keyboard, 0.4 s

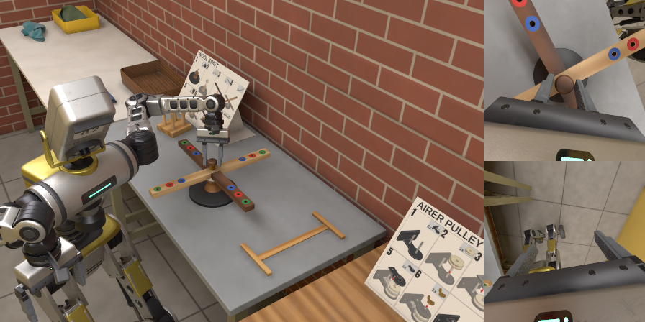R -379 808 682, 0 100 0, -58 0 -81, 110. L -95 958 1415, -4 94 -34, -99 0 12, 41. Base. Camera 1093, 1 56 83, 100 -1 0

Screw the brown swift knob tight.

L> f1 w1 i1 q5 j2 z4
